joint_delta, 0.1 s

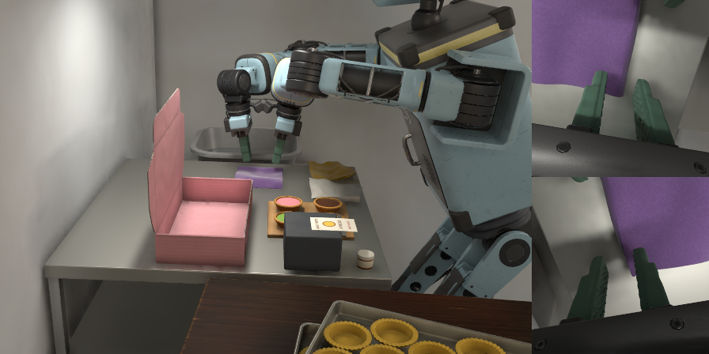R joints 108 29 -92 84 95 -90 -122, 519 -152 49, -18 2 -98, 6 100 0, 26. L joints 119 -12 -107 82 86 -74 92, 435 -142 49, 20 0 -98, -7 -100 -1, 26. Torso joints 432. Base. Camera 460 1450 580, 0 -94 -35, -100 -1 3

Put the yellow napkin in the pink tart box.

R517507512509517478531500 L526515516529522496480500 T501 B500500500
